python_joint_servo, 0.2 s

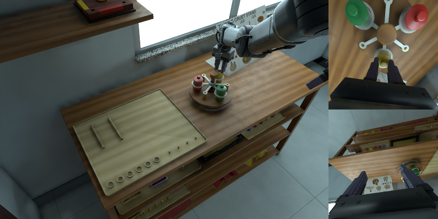R joints -35 19 -16 135 -12 -71 17, 287 -158 272, 40 14 -91, -34 94 0, 94. L joints 41 -7 -11 29 -8 -70 -32, 603 123 145, 0 0 -100, 79 61 0, 28. Torso joints 696. Base. Camera -324 625 923, 67 -15 -73, -22 -98 0
right.servo_j([-0.605, 0.331, -0.274, 2.352, -0.203, -1.238, 0.299])
right.gripper.move(0.094)
left.servo_j([0.712, -0.115, -0.199, 0.509, -0.136, -1.220, -0.562])
left.gripper.move(0.028)
torso.move(0.696)
base.move(0.000, 0.000, 0.000)

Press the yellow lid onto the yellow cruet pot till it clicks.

left.servo_j([0.641, -0.100, -0.193, 0.693, -0.163, -1.332, -0.541])
